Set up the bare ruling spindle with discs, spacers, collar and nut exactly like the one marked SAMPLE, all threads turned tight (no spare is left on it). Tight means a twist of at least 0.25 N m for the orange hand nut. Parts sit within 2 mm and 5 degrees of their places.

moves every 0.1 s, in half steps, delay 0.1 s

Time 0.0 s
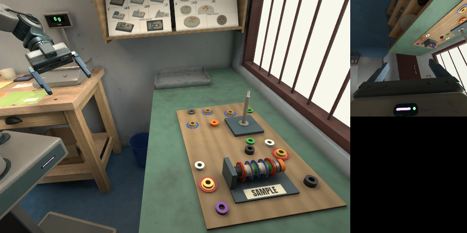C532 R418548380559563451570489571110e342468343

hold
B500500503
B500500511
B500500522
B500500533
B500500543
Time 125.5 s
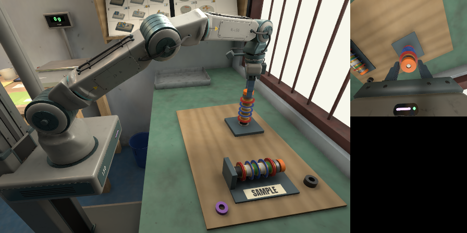C532 R569586420500600500526500597050e488521384

hold
hold
R500500500500500500481
hold
hold
hold
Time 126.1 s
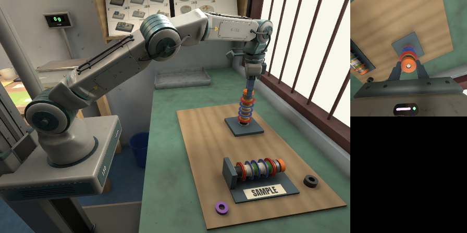C532 R569586420500600500525500597038e488521384

R500500500500508500500
R500500500500544500492
R500500500500582500500
R500500500502600499500
R500500500502604499500
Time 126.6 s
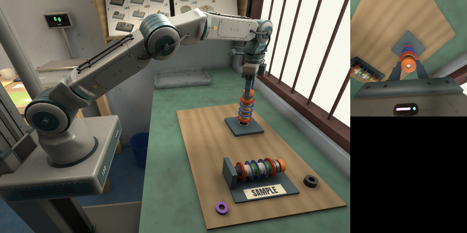C532 R569586420500600500570500571038e487520386

R500500500502604499500
R500500500502604499500
R500500500502604499500
R500500500502604499500
R500500500502602499500
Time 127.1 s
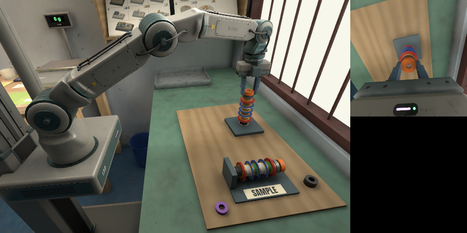C532 R569586419500600500600500490038e486519389

R500500500502602499500
R500500500502604499500
R500500500502604499500
R500500500502604499500
R500500500502604499500
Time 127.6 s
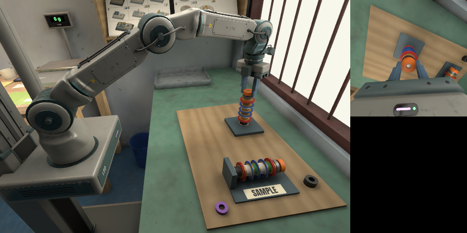C532 R569586420500600500539500408038e485518393

R500500500502604499500
R500500500502602499500
R502500499502602499500
R502500499502604499500
R502500499502604499500e494502516
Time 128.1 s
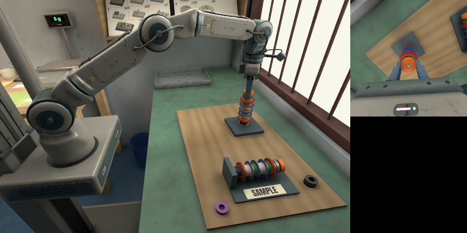C532 R569587420499600499453499412038e484519396

R502500499502604499500
R502502499501604498500
R502502499501604498500
R502502499501604498500
R502502499501602498500
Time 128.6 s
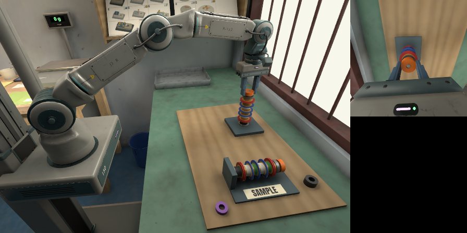C532 R569587420499600500400499500038e483521401

R502502499501592498500
R502502499501582498500
R501502498499564498500
R501502498499546498500
R501502498499526498500
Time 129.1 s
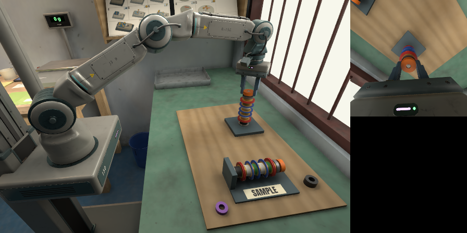C532 R569587420500600500422500562038e483521403

hold
hold
R502502499500514500500
R502502499500522500500
R500502500500516500500
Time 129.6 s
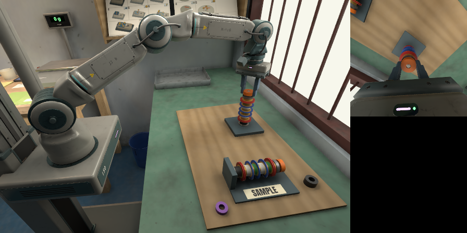C532 R569587420500600500428500569038e483521403

hold
hold
R501502498500504500522
hold
hold
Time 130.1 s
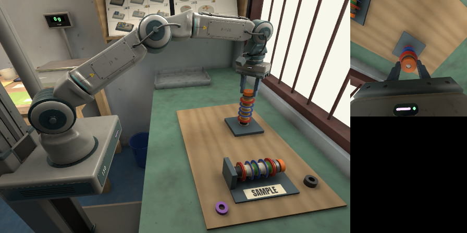C532 R569587419500600500431500572060e483521403

R499498502
R499494502
R498478499
R495458497499500498504
R484442494501500496500
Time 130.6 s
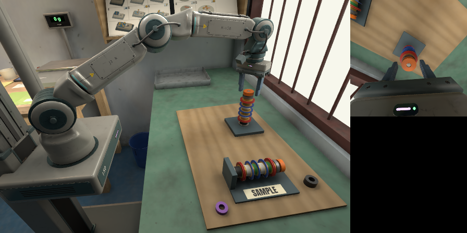C532 R569584419500600500431500573060e482520403

R473438493504500491514
R466446490506500482500
R462456489507500473513
R455468487508500469500
R450476484508500469513
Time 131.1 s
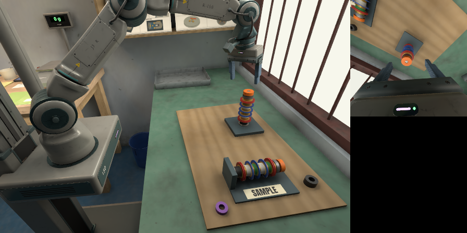C532 R561570417516598505432507573089e467500403

R450482484508500469500
R450488484508500469508
R453494486507500473500
R462496487507502480500
R480498493503500489500
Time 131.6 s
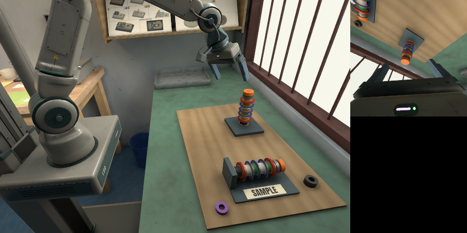C532 R547566413545588513436521574110e440478394

hold
R500502500500500500500
hold
hold
hold
